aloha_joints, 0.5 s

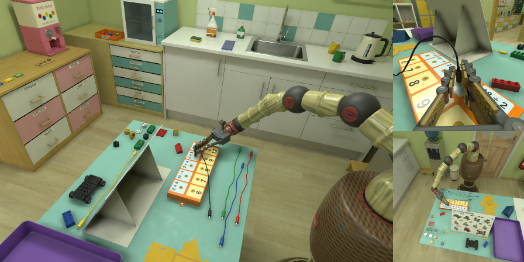R joints 36 76 21 45 81 84 38, 763 -198 76, 53 83 -18, 84 -54 0, 12. Torso joints 258. Base. Camera 486 689 887, 25 -76 -60, -93 -36 6
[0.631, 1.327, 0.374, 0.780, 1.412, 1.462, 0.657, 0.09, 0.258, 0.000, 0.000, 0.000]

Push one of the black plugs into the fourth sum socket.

[0.631, 1.345, 0.369, 0.767, 1.412, 1.463, 0.660, 0.00, 0.258, 0.000, 0.000, 0.000]
